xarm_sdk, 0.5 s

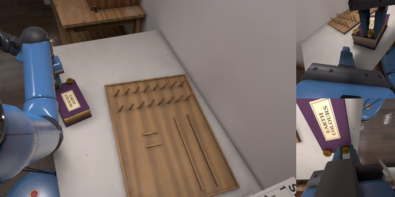R 416 111 79, 0 -1 -100, -85 52 0, 26. L 494 191 84, 26 -89 -37, -87 -5 -49, 0. Base. Camera 92 -386 758, 56 19 -81, 46 -88 11
right.set_servo_cartesian([415.7, 111.2, 79.2, -179.7, -0.4, -121.4])
right.set_gripper_position(234)
left.set_servo_cartesian([494.1, 190.6, 83.6, -126.5, -52.0, -133.3])
left.set_gripper_position(0)
base.move(0.0, 0.0, 0.0)

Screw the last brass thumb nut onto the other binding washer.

right.set_servo_cartesian([415.8, 111.2, 77.9, -179.6, -0.5, -121.4])
right.set_gripper_position(324)
left.set_servo_cartesian([494.2, 190.7, 83.6, -126.5, -52.0, -133.3])
base.move(0.1, 0.2, 0.0)
